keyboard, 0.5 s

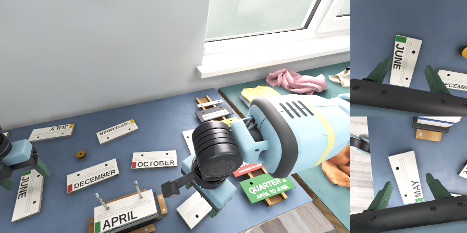R 65 442 165, -1 100 0, -63 0 78, 75. L -397 440 213, 0 100 -1, 93 0 38, 75. Base. Head 0 44. Camera 1240, 0 69 72, 100 0 0

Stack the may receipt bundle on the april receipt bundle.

R> d2 f21 s1
